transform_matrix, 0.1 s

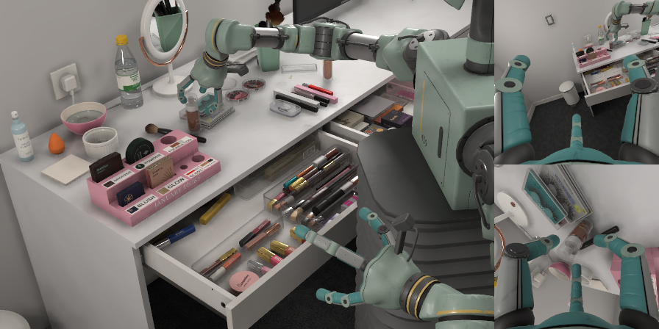R 558 -546 107, 34 -36 -87, 33 91 -25, 60, tips 0 -38 146, 33 19 147, -33 19 147. L 344 267 259, 61 -79 -7, -76 -61 22, 142, tips 0 82 147, 71 -41 147, -71 -41 147. Base. Camera 482 1070 953, -2 -83 -55, -100 7 -6
right matrix: -0.881 0.328 0.340 0.558 0.200 0.911 -0.360 -0.546 -0.428 -0.249 -0.869 0.107; gripper: 0.060; thumb: 0.000 -0.038 0.146; index: 0.033 0.019 0.147; middle: -0.033 0.019 0.147
left matrix: 0.218 -0.762 0.610 0.344 0.081 -0.609 -0.789 0.267 0.973 0.222 -0.071 0.259; gripper: 0.142; thumb: 0.000 0.082 0.147; index: 0.071 -0.041 0.147; middle: -0.071 -0.041 0.147
base: 0.000 0.000 0.000

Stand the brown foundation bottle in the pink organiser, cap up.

right matrix: -0.881 0.328 0.340 0.565 0.201 0.911 -0.360 -0.555 -0.428 -0.249 -0.869 0.089
left matrix: 0.219 -0.762 0.610 0.344 0.079 -0.609 -0.789 0.267 0.973 0.221 -0.073 0.258
